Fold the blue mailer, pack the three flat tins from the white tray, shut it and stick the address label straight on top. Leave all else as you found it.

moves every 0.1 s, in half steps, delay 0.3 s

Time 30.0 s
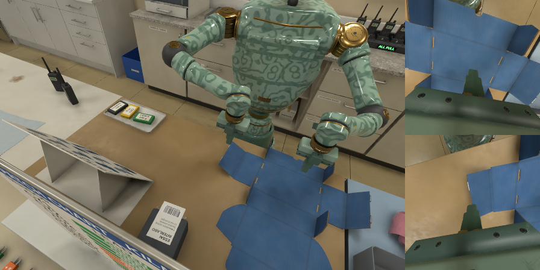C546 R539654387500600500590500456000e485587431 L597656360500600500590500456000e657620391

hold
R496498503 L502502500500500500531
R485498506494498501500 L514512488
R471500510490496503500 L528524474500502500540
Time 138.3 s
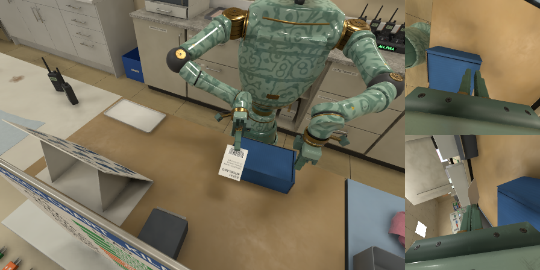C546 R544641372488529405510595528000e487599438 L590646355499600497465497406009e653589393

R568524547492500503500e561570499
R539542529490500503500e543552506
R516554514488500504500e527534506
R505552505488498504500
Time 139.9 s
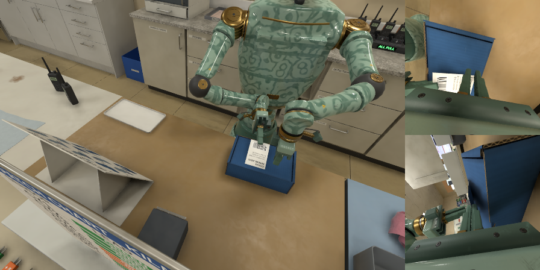C546 R566654387487521403507598520000e504621437 L570652365499600497465497406009e633592398

L500534500
R502498500500500500510 L502528500
R500498502500500500507 L500514502
hold
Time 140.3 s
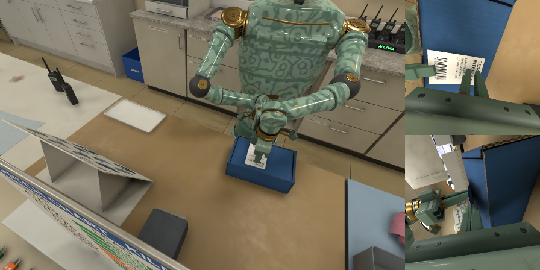C546 R566654387487521403507598520000e504621437 L560659369499600497465497406009e626596402

R500500502500500500506
hold
hold
R500500502
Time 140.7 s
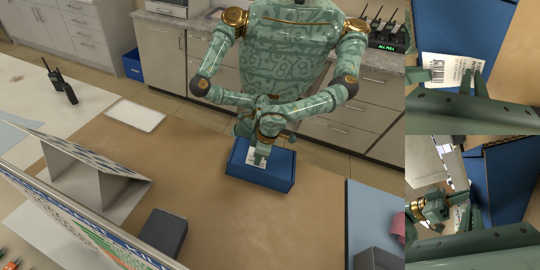C546 R566654387487521403507598520004e504621437 L561660369499600497465497406009e626596402

R510500525
R515498548 L501508504
R499496545 L507494517
R478492530498500500503 L511480535
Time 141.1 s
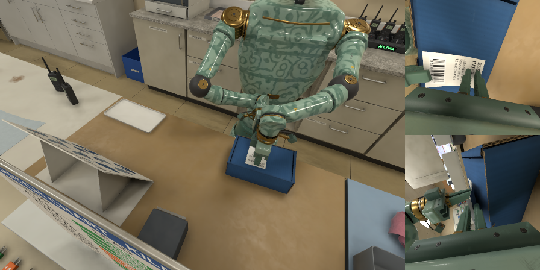C546 R566654388487520403507598520010e505623438 L561660369499600497465497406009e626596402

R467490521e469490511 L516484542
R464492519e469486511 L516502542
R464492517e468486513 L512518527
R468492517e472488514 L505522509
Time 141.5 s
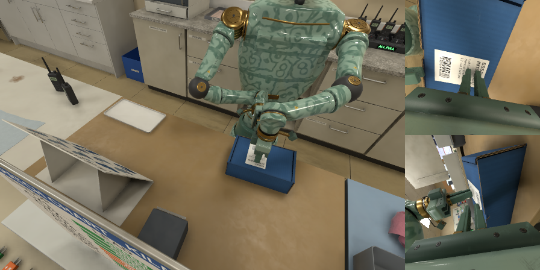C546 R565653396487520403507598520013e501625442 L562658373499600497465496406009e631596399

R479494511 L502516502
R487496506500502500507 L503508504
R470490513 L507494517
R445480522502500500506 L513480534
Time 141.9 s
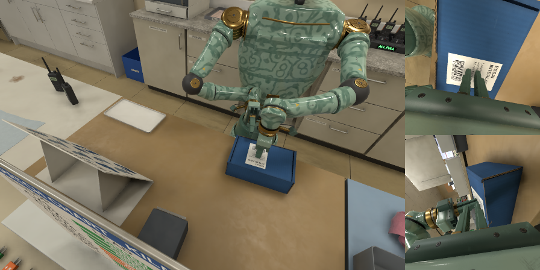C546 R558651400487520403507598519013e495622445 L564661378499600497465496406009e633598399

R430472531500500500500e435452528 L517484544
R428470533500500500506e436446532 L516502542
R428472531e435446542 L510518527e510504499
R431474526500502500500e440452556 L503522510
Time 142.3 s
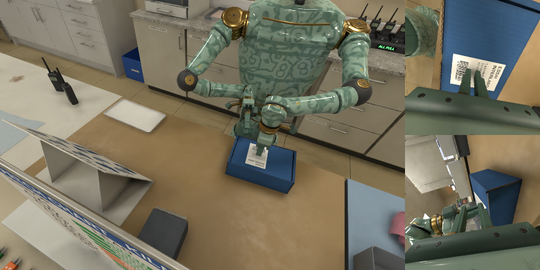C546 R550648403487521403507598520026e486616449 L565658382499600497465496406009e638597397

R456484517e462472542 L500514502
R485494506
hold
hold
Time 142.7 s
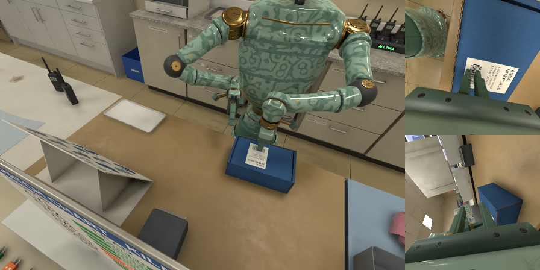C546 R535643410487521403507598520032e474607459 L567661387499600497465496406009e639597397

hold
hold
hold
hold
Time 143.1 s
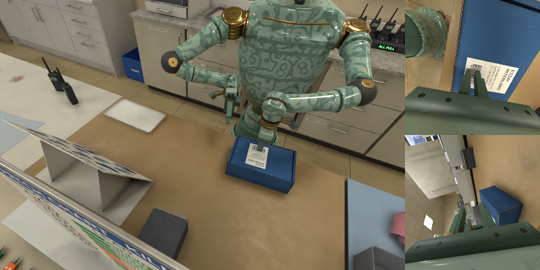C546 R535643410487521403507598520032e474607459 L567661387499600497465496406009e639597397

R498500498
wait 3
L500486500
L506460499502500500506
L523440489
L545442479500500500516
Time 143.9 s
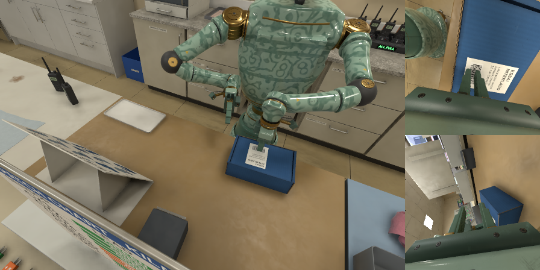C546 R534643410487521403507598520032e474607459 L567661387499600497465497406009e639597397

L568450470
L583456461500500500510
L589460456
L589460458502500500510
